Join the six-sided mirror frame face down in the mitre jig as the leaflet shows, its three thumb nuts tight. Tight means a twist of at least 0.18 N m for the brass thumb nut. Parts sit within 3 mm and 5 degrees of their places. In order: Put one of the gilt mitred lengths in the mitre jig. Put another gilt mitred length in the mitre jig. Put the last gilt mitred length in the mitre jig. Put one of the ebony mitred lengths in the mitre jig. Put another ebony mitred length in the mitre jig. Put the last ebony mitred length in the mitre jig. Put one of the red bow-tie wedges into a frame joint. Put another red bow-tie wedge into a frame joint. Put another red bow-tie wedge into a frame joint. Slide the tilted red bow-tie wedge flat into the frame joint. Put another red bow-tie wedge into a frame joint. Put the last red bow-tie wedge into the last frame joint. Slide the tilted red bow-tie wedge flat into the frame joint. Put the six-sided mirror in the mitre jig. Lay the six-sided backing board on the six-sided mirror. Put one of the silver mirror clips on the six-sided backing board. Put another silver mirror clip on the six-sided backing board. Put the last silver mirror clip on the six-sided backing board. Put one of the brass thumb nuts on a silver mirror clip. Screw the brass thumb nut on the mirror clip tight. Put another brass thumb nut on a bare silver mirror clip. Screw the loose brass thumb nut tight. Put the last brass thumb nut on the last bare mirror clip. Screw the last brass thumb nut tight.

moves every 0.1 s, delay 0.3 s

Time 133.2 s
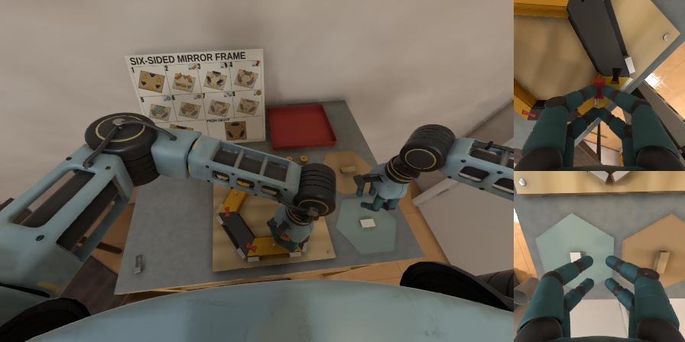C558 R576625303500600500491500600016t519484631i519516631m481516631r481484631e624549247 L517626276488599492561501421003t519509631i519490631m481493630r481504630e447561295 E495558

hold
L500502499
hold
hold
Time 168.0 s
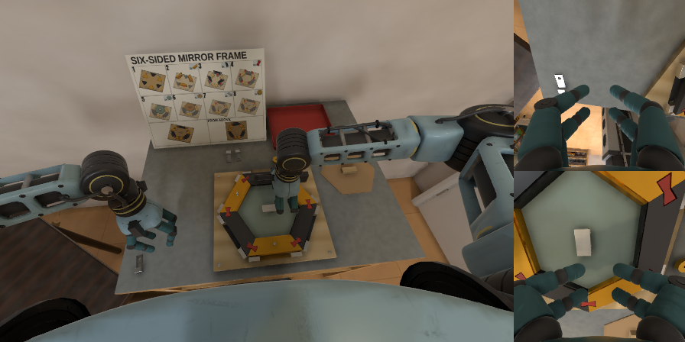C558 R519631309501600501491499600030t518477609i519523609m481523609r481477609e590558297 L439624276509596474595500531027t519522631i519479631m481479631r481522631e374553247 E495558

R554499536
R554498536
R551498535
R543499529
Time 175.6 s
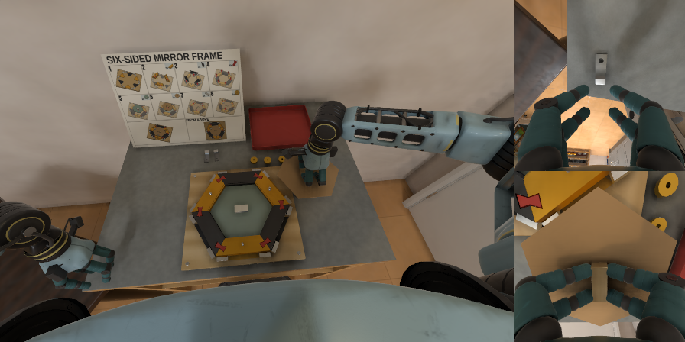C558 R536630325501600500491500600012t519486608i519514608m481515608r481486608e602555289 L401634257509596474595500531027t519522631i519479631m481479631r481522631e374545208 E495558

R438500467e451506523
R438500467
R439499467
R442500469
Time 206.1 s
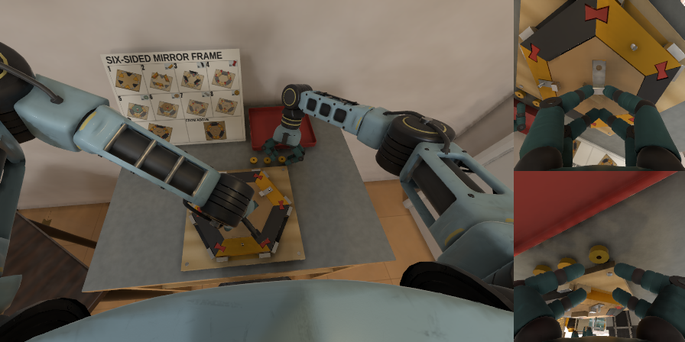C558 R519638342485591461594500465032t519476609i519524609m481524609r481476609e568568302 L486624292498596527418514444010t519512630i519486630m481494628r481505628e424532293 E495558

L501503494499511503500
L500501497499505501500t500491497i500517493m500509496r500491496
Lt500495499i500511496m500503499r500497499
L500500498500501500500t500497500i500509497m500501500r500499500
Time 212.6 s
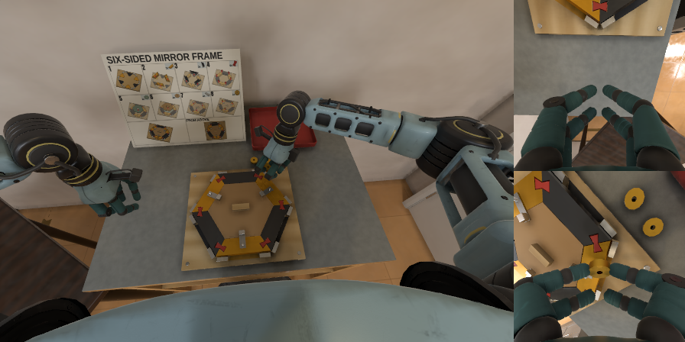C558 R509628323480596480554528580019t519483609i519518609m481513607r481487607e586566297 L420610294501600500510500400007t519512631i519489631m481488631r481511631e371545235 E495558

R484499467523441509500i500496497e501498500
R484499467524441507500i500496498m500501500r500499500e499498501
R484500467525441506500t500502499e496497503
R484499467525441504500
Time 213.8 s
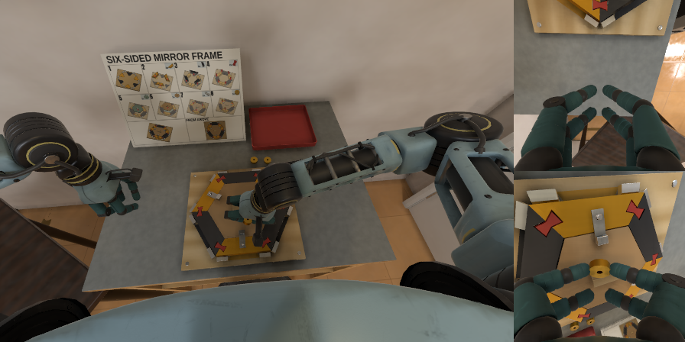C558 R491628291469594512405470493020t519482609i519519609m481515607r481486607e581563300 L420609294500600500510500400007t519512631i519489631m481488631r481511631e371545236 E495558

R491503480517467494500
R495503487510480496500
R498502493505490498500
R500501497503496499500
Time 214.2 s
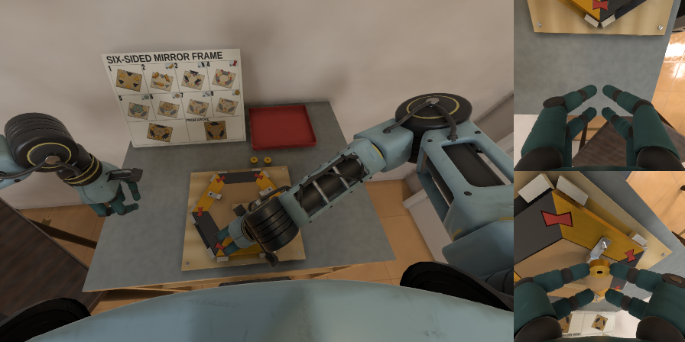C558 R486628281466592521428490431020t519482609i519519609m481515607r481486607e569559305 L420609294500600500510500400007t519512631i519489631m481488631r481511631e371545236 E495558

R501500498501498500500
hold
hold
R501500499500500500500
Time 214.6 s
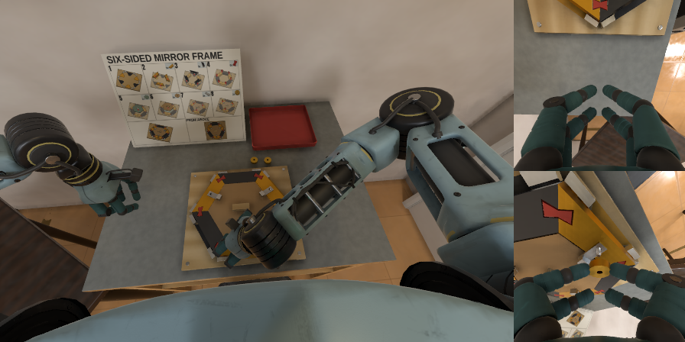C558 R484629278466591524442499419020t519482609i519519609m481515607r481486607e564558306 L420609294500600500510500400007t519512631i519489631m481488631r481511631e371545236 E495558

hold
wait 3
R502500499 L502499500
hold
L502499500
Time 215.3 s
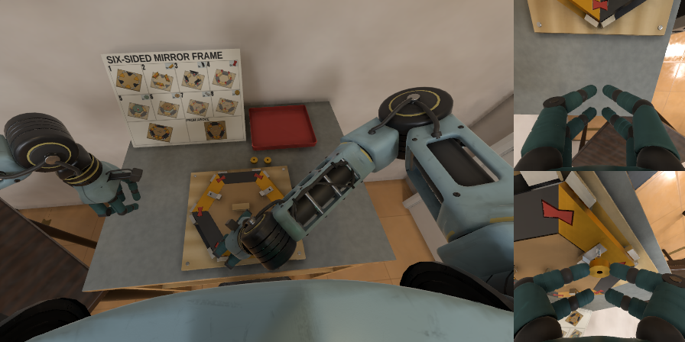C558 R484629278465591524442500418020t519482609i519519609m481515607r481486607e564558306 L420609294500600500510500400007t519512631i519489631m481488631r481511631e371545236 E495558

hold
hold
R502502499501500501500
R503504499502499501500
hold
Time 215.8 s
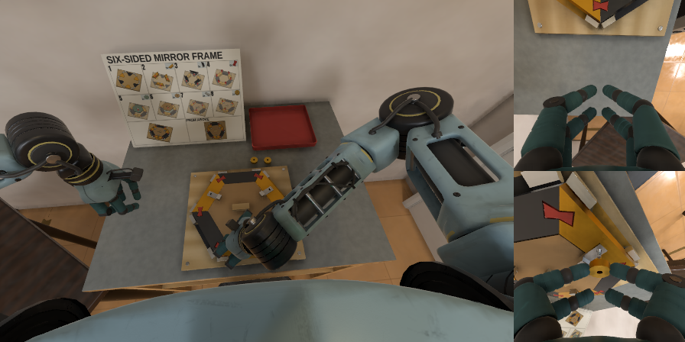C558 R484630278465591524442499418020t519482609i519519609m481515607r481486607e564558306 L420609294500600500510500400007t519512631i519489631m481488631r481511631e371544236 E495558

R503502499501500501500
hold
hold
hold
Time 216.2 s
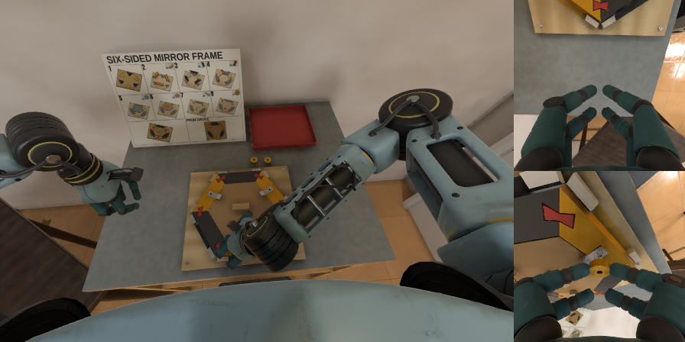C558 R485631278465590525443500418020t519482609i519519609m481515607r481486607e564558306 L420609294500600500510500400007t519512631i519489631m481488631r481511631e371544236 E495558

hold
hold
R500499499
hold
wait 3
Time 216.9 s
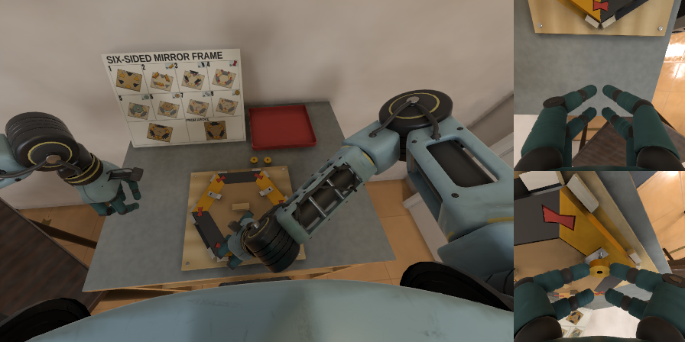C558 R485631278464590525443500418020t519482609i519519609m481515607r481486607e565559306 L420609294500600500510500400007t519512631i519489631m481488631r481511631e371544236 E495558

R501500499
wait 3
R501502499
R501504499
R501506499
R501506499
R501505499
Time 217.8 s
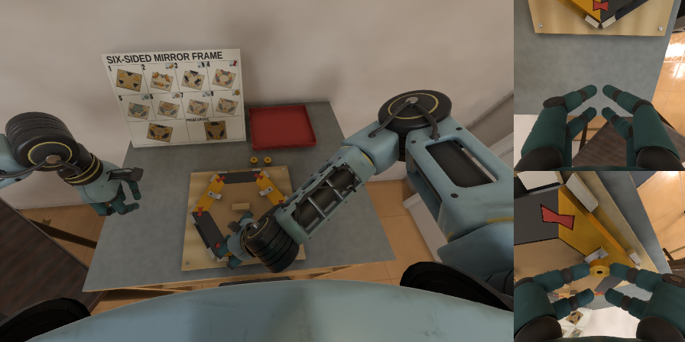C558 R485631278464590525443500418020t519482609i519519609m481515607r481486607e564559306 L420609294500600500510500400007t519512631i519489631m481488631r481511631e371544236 E495558

R501504499
R501503499
hold
hold
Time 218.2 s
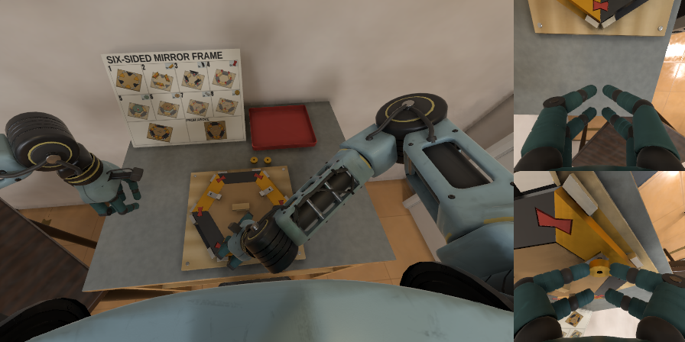C558 R485633278464590525443500418020t519482609i519519609m481515607r481486607e564560305 L420609294500600500510500400007t519512631i519489631m481488631r481511631e371544236 E495558

R503500501500514500500
R504500503500530500500
R507500504500547500500e478530493
R507500503501544500500
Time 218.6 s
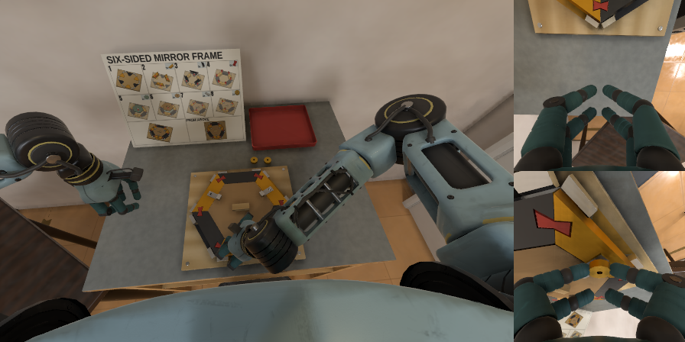C558 R485634278464590525442500418020t519483609i519519609m481515607r481486607e564561305 L420609294500600500510500400007t519512631i519489631m481488631r481511631e371544236 E495558

R505500501501529500500
hold
Ri500495498
Rt500503499m500499500r500501500
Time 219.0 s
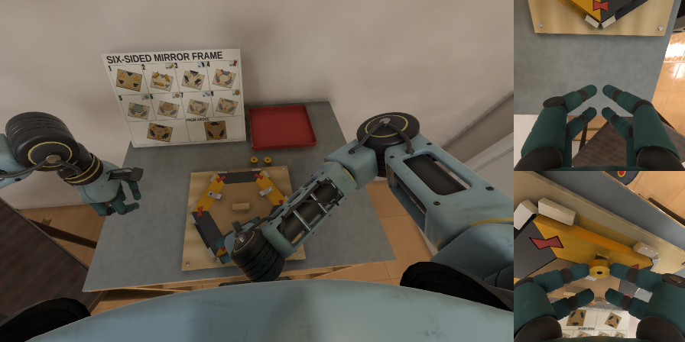C558 R487634280479590538412500453020t519482609i519518609m481515607r481485607e559568304 L420609294500600500510500400007t519512631i519489631m481488631r481511631e371544236 E495558

Rt500502499i500496498m500501500r500499500
Rm500501500
Rt500503499m500499500r500500501e503505498
Ri500495498m500499500r500501500e507512495
Rt500504498i500495497m500498499e510519492
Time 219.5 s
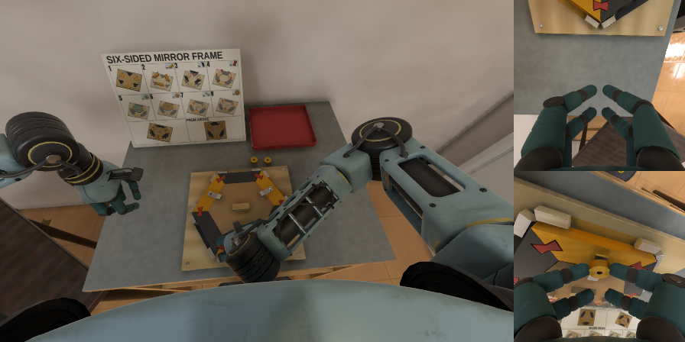C558 R487634280482590540409500458019t519482609i519518609m481515607r481485607e557571303 L420609294500600500510500400007t519512631i519489631m481488631r481511631e371544236 E495558

Rt500502499i500497499m500500499e509519492
Rt500499500i500500499m500501500r500499500
Rt500497500i500502500m500504501r500497500
Rt500495500i500504500m500506501r500494500
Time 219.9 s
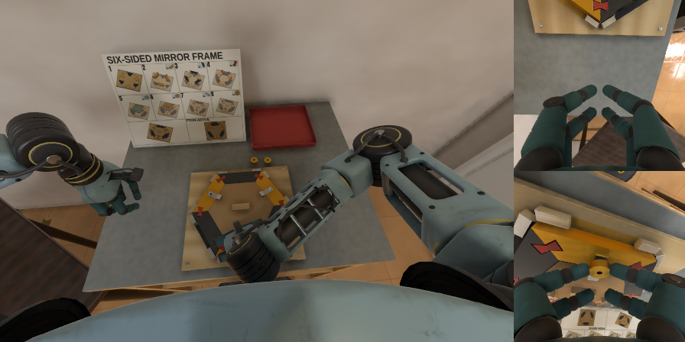C558 R487634280482590540409500458019t519482609i519518609m481514607r481486608e559574302 L420610294500600500510500400007t519512631i519489631m481488631r481511631e371544236 E495558

Rt500494500i500506500m500508501r500493500
R501499500t500496500r500494501
Ri500502500m500504501r500496501
Rm500502501r500497501
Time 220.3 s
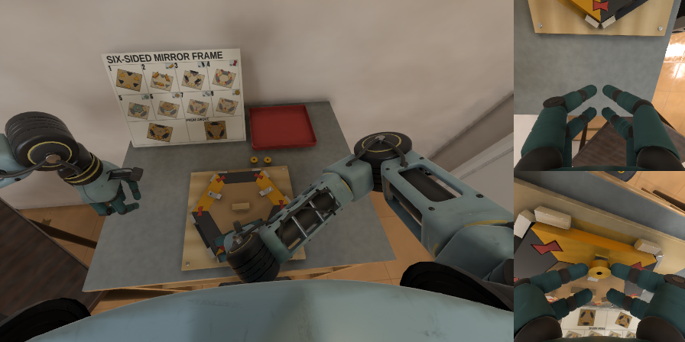C558 R487634280482590540409500458026t519479610i519521609m481518608r481482608e560577300 L420609294500600500510500400007t519512631i519489631m481488631r481511631e371544236 E495558

Rt500501500
R501499499
R501498499m500501500
R501497499
R500496499499493500500t500502499i500498499m500498500r500501500
R498495498497481499500t500503498i500495498m500495498r500504498
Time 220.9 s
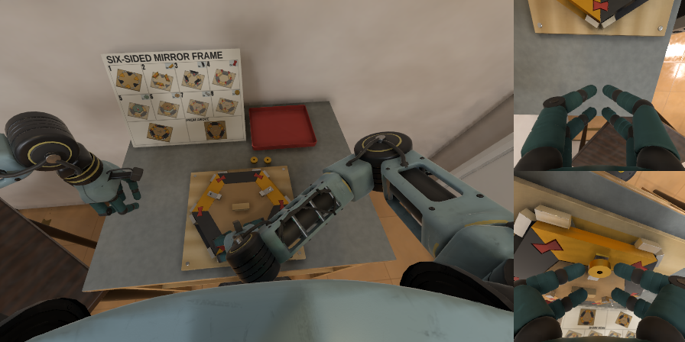C558 R487634280482590540409500458031t519477610i519524609m481523609r481477609e560577300 L420609294500600500510500400007t519512631i519489631m481488631r481511631e371544236 E495558

R496496496496465497500t500501499i500499499m500499499r500501499
R495498494495451496500t500503499i500496499m500497499r500504499
R495499492495441495500t500500501i500500501m500501501r500500501
R495500490496437494500
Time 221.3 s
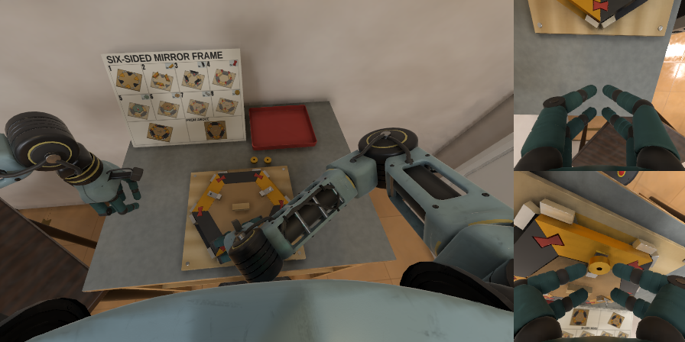C558 R487632279478591536415500447026t519479608i519522608m481521608r481478608e561575301 L420609294500600500510500400007t519512631i519489631m481488631r481511631e371544236 E495558

R497500489497435494500
R499500489498435493500
R501500489500435493500
R503500489501435493500
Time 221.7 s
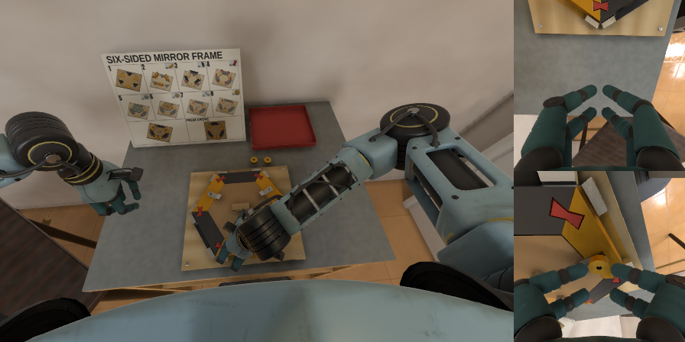C558 R484633276468594512467501406025t519479609i519521609m481521609r481479608e567564304 L420609294500600500510500400007t519512631i519489631m481488631r481511631e371544236 E495558

R505500489502435494500
R507500490503435494500
R508500492504439495500
R508500494505447496500
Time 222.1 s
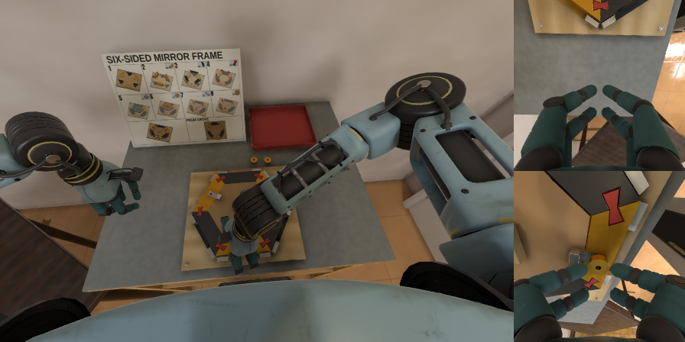C558 R485633272476597490542501409025t519479609i519521609m481521609r481479609e563552307 L420609294500600500510500400007t519512631i519489631m481488631r481511631e371544236 E495558

R506501496505462497500
R504500497503478498500
R503500499502491499500
R502500499
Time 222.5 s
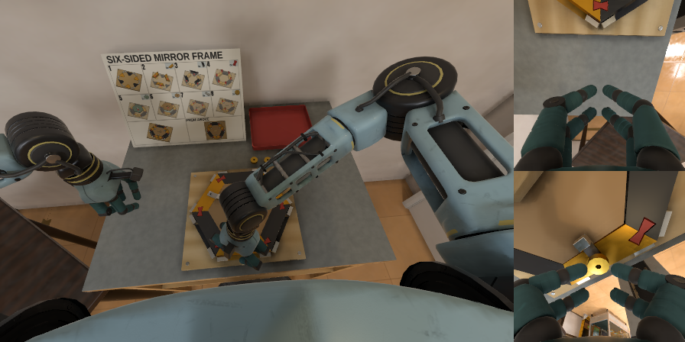C558 R487633269492598484590500456025t519479609i519521609m481521609r481479609e556547307 L420609294500600500510500400007t519512631i519489631m481488631r481511631e372544236 E495558

hold
hold
R501502499t500505500i500495500m500495500r500505500
R500503499
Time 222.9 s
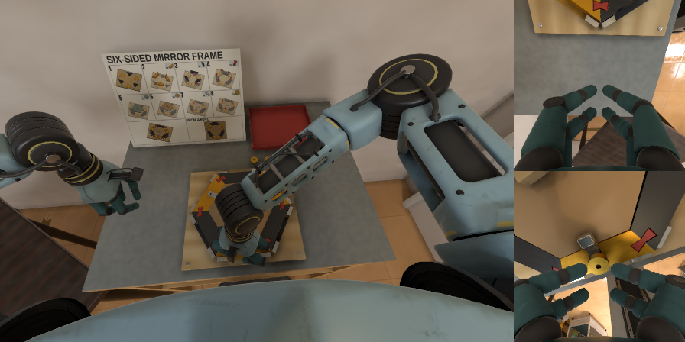C558 R488633269495599485595500468025t519479609i519521609m481521609r481479609e553546307 L420609294500600500510500400007t519512631i519489631m481488631r481511631e371544236 E495558

R501504499t500505500i500495500
R501503499500502500500t500500499i500499500m500499500r500500501
R499502500500514500500t500502498i500496497m500497498r500502498
R497502501500528500500r500502498e501502499
R495502504500545500500t500503499i500496498m500497498r500503498
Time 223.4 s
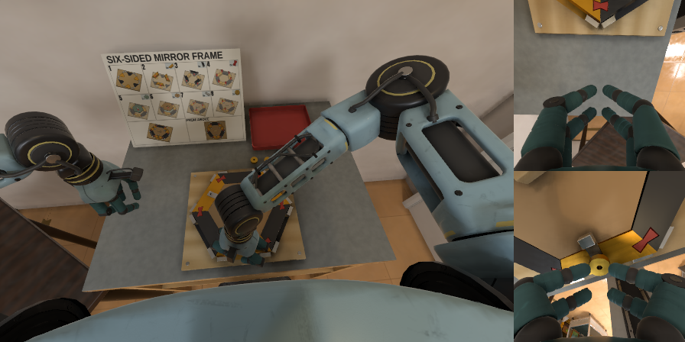C558 R488634269495599486595500468019t519483609i519518609m481517609r481483609e553547307 L420609294500600500510500400007t519512631i519489631m481488631r481511631e371544236 E495558

R494501506500558501500
R494501508500566501500
R496501509499568501500
R498501510499569501500
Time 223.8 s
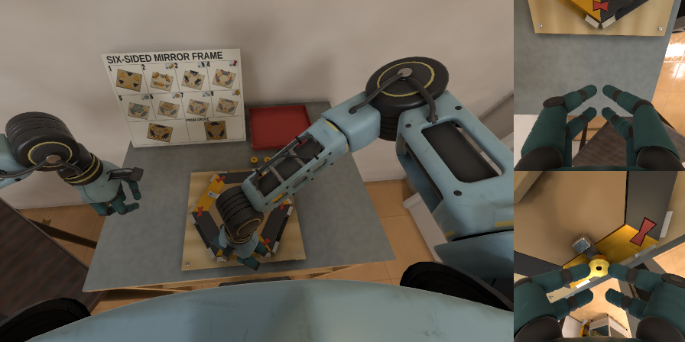C558 R487635270492599488583500444018t519483608i519517608m481515607r481485607e553547307 L420609294500600500510500400007t519512631i519489631m481488631r481511631e371544236 E495558

R500501510500570501500
R502502510500570501500
R504502510500570501500
R507501509500570501500e501519497
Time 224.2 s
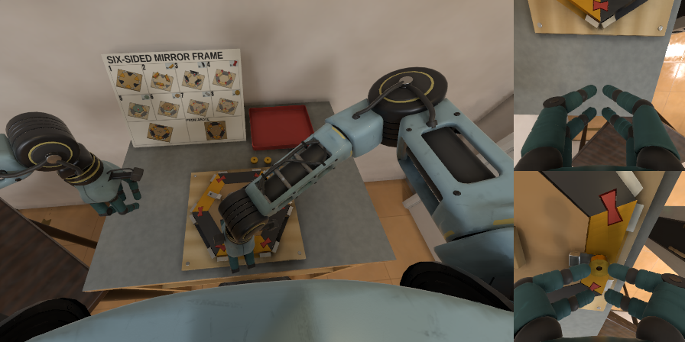C558 R485635273485599497520500402018t519483608i519517608m481514607r481486607e556551307 L420609294500600500510500400007t519512631i519489631m481488631r481511631e372544236 E495558

R509501508500570500500
R510501506501570500500
R511502504501569500500
R512502501501569501500
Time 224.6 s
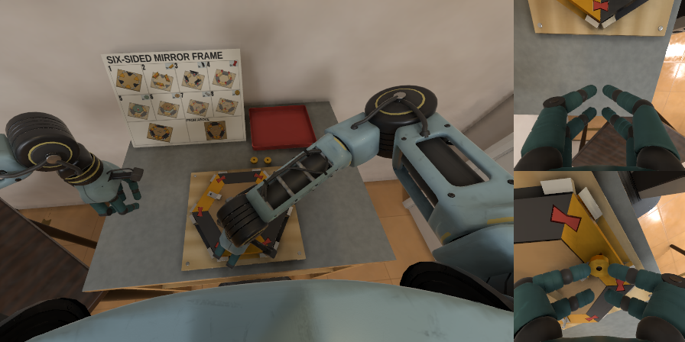C558 R485635277487599509443500418018t519483608i519517608m481514607r481486607e557558306 L420609294500600500510500400007t519512631i519489631m481488631r481511631e371544236 E495558

R512501499501570501500
R512501497501570500500e500524492
R512502495501570500500e500524491
R510502493501569500500e501524490
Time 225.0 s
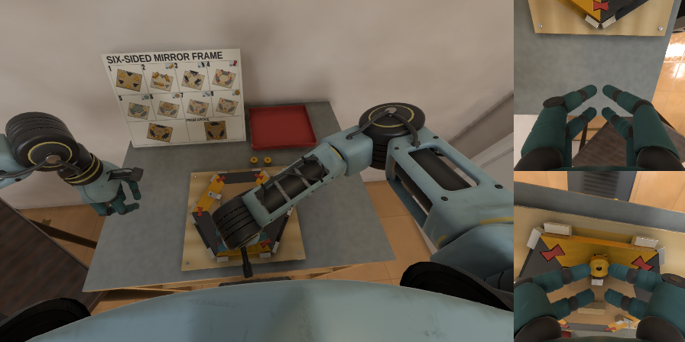C558 R489635280498599515401500485018t519483608i519517608m481514607r481486607e557565304 L420609294500600500510500400007t519512631i519489631m481488631r481511631e371544236 E495558

R509502491501570500500e502526489
R508502489500570499500e502523489
R506502488500570499500e502515493
R503502488500569499500e503514493
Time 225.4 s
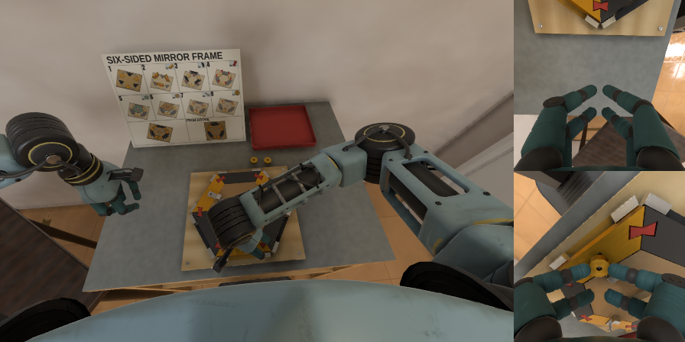C558 R493635279509599512421500562018t519483608i519517608m481514607r481486607e558573302 L420610294500600500510500400007t519512631i519489631m481488631r481511631e371544236 E495558

R501501488501568499500e503511494
R500501489501560499500e504507496
R499501491500550500500t500502500i500497499e505506496
R499501494500532500500t500501500i500499500
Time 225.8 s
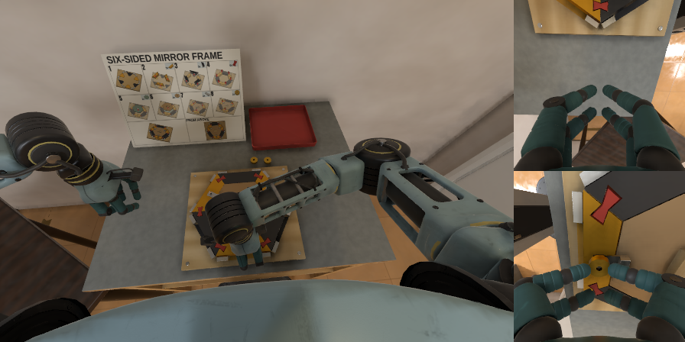C558 R495635275515599501491500600018t519483608i519517608m481514607r481486607e559579299 L420609294500600500510500400007t519512631i519489631m481488631r481511631e371544236 E495558

R500500497t500499500i500501500m500501500r500499500
R501499499500506500500t500497500i500503500m500503500r500497500
R501498500500500500500i500503500
R502497501500487500500t500498500m500503500r500497500
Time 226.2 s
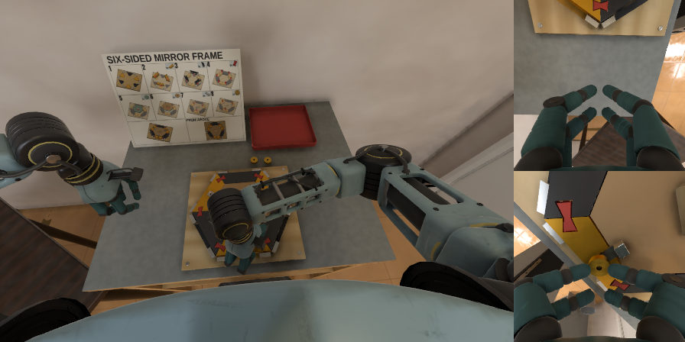C558 R494635272513599492550500587018t519483608i519517608m481514607r481486607e560582298 L420609294500600500510500400007t519512631i519489631m481488631r481511631e371544236 E495558

R503497504500471500500i500501500
R503497507500453500500m500503501r500497501
R502498509500440500500m500503501r500497501e491477512
R501499510500433500500t500499501i500500501m500503502r500497502e491474512
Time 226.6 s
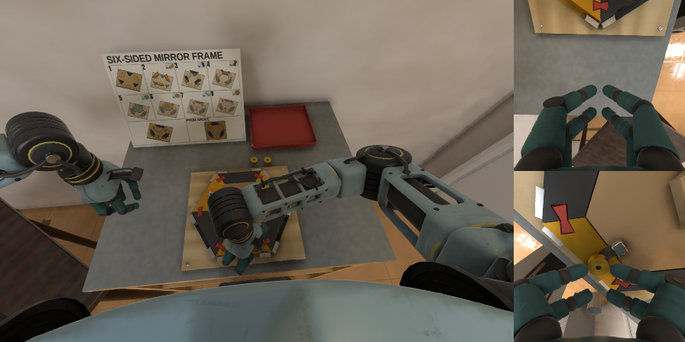C558 R494634272513599492550500586024t518480608i519520608m481516607r481483607e560582298 L420609294500600500510500400007t519512631i519489631m481488631r481511631e371544236 E495558

R499500510500430500500e492474511
R497500510500429500500m500502501e492475509
R495499509500429500500e494474509
R493499507500429500500
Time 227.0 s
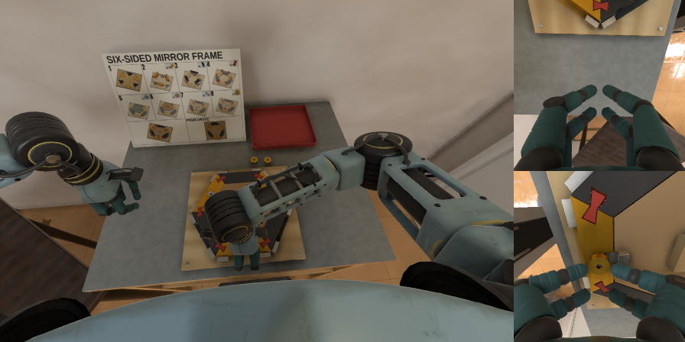C558 R495633275515599502489500599024t518480608i519520608m481519608r481480608e558575301 L420609294500600500510500400007t519512631i519489631m481488631r481511631e371544236 E495558

R491499505500429500500
R489499503501429500500
R489499501500429500500
R489500498500429500500e499478504
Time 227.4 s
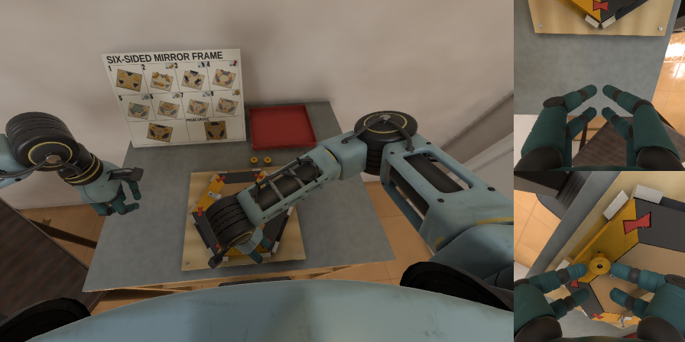C558 R493633278509599512419500558025t519479609i519521609m481521609r481479609e556566304 L420609294500600500510500400007t519512631i519489631m481488631r481511631e371544236 E495558

R490500496500429500500e500476504
R491500493500429500500
R493499491500429500500
R494499490500429500500
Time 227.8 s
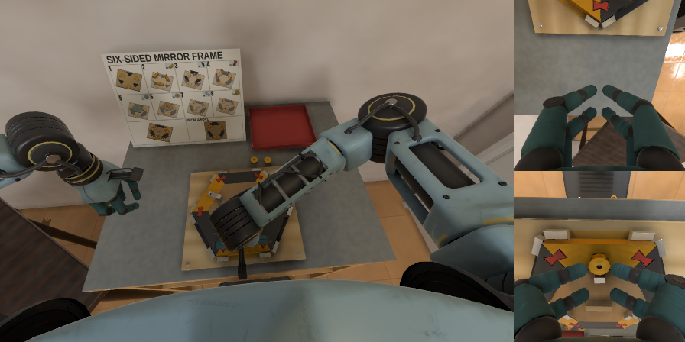C558 R488633279497599515402500478025t519479609i519521609m481521609r481479609e555559306 L420609294500600500510500400007t519512631i519489631m481488631r481511631e371544236 E495558

R496499489500429501500
R499499488500428501500
R501499488500428500500
R504499488500429500500
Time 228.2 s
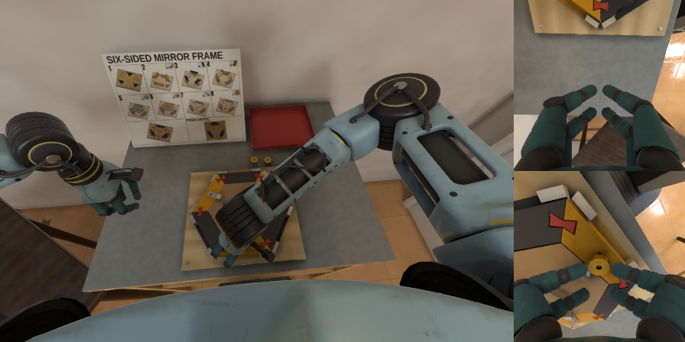C558 R485634277487599508451501413025t519479609i519521609m481521609r481479609e555552307 L420609294500600500510500400007t519512631i519489631m481488631r481511631e371544236 E495558

R506500488500429500500e492485499
R508500490500429500500
R509500491500428500500
R511500494500429500500
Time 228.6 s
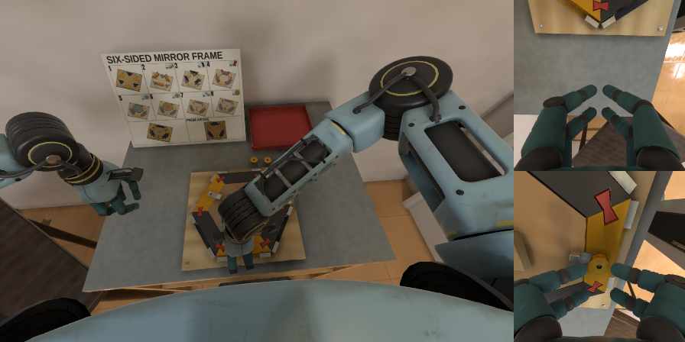C558 R485633273485599495533500406025t519479609i519521609m481521609r481479609e554546307 L420609294500600500510500400007t519512631i519489631m481488631r481511631e371544236 E495558

R512499495499430500500
R512499498499438500500
R510499499500449500500e493497499
R506500499500467500500e493496499
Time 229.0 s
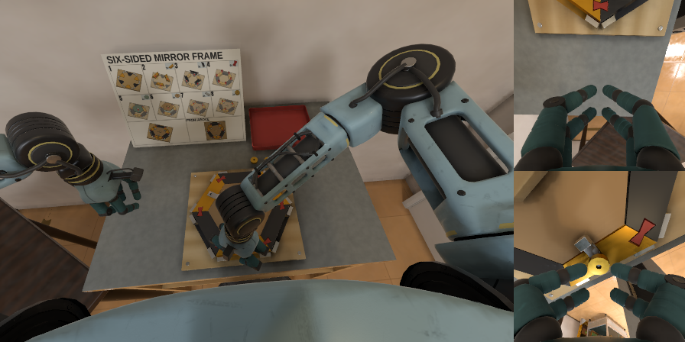C558 R488634270494599486592500462025t519479609i519521609m481521609r481479609e551543307 L420609294500600500510500400007t519512631i519489631m481488631r481511631e371544236 E495558

Re497498500
hold
hold
hold
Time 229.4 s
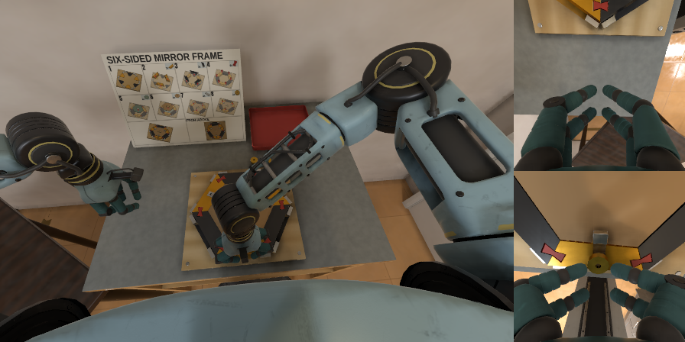C558 R491634269504599485597500524025t519479609i519521609m481521609r481479609e549542306 L420609294500600500510500400007t519512631i519489631m481488631r481511631e371544236 E495558

R501502500t500505500i500495500m500495500r500505500
R501504500
R501505500t500505500i500495500r500505500
R501503499500502500500t500500499i500499500m500499500r500501500
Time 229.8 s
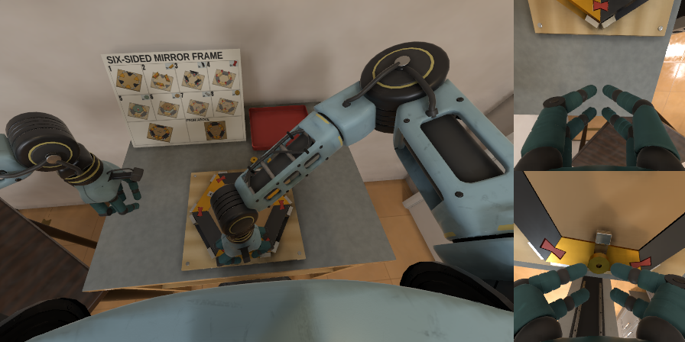C558 R491634269504599485596500529025t519479609i519520609m481521609r481479609e549542306 L420609294500600500510500400007t519512631i519489631m481488631r481511631e371544236 E495558

R499503499500514500500t500502498i500496498m500497498r500503498
R497502499500528500500m500498498
R494502499500545500500e506502501
R492502500500558500500e507503501
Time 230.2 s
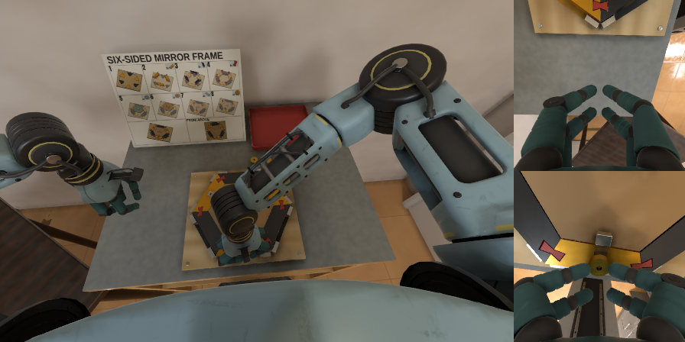C558 R491635269504599485596500527019t519482609i519517609m481517609r481484609e549543307 L420610294500600500510500400007t519512631i519489631m481488631r481511631e372544236 E495558

R491502503500566500500e507502501
R491501505500569501500e508504501
R492501507499570501500
R493501508499571501500
